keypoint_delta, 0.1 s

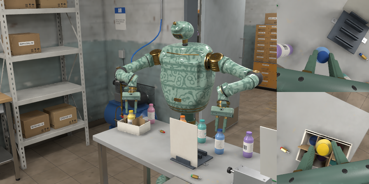R -64 631 1844, -4 93 -38, -99 0 10, 44. L 413 633 1511, -17 93 -33, -89 1 46, 27. Base. Camera 765, -1 26 96, 100 3 0

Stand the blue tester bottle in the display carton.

R500481501499499499500499499 L493483505504499500493499504 B500500500
